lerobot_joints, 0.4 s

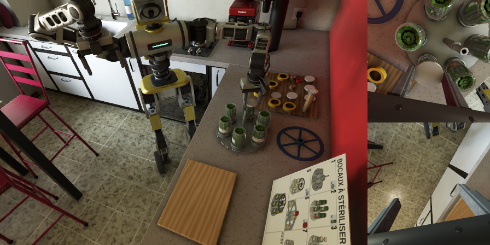R joints 157 49 -119 103 -45 106 -131, 330 -240 1298, 0 0 -100, 0 100 0, 110. L joints 83 63 -79 100 88 -96 22, 445 327 1032, 0 0 -100, -25 -97 0, 51. Torso joints 474. Base. Camera 1106 -112 1725, -68 12 -73, 27 96 -10
{"right_j1.pos": 156.9, "right_j2.pos": 49.3, "right_j3.pos": -119.1, "right_j4.pos": 103.1, "right_j5.pos": -45.1, "right_j6.pos": 105.8, "right_j7.pos": -131.0, "right_grip.pos": 100, "left_j1.pos": 83.4, "left_j2.pos": 63.1, "left_j3.pos": -78.9, "left_j4.pos": 99.6, "left_j5.pos": 87.7, "left_j6.pos": -95.5, "left_j7.pos": 21.5, "left_grip.pos": 46, "t1.pos": 473.8, "forward.pos": 0.0, "left.pos": 0.0, "turn_left.pos": 0.0}

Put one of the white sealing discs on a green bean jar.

{"right_j1.pos": 156.9, "right_j2.pos": 49.4, "right_j3.pos": -119.1, "right_j4.pos": 103.0, "right_j5.pos": -45.2, "right_j6.pos": 105.8, "right_j7.pos": -131.1, "right_grip.pos": 100, "left_j1.pos": 80.1, "left_j2.pos": 67.6, "left_j3.pos": -79.5, "left_j4.pos": 104.9, "left_j5.pos": 86.5, "left_j6.pos": -92.2, "left_j7.pos": 22.4, "left_grip.pos": 34, "t1.pos": 473.9, "forward.pos": 0.0, "left.pos": -0.1, "turn_left.pos": 0.0}
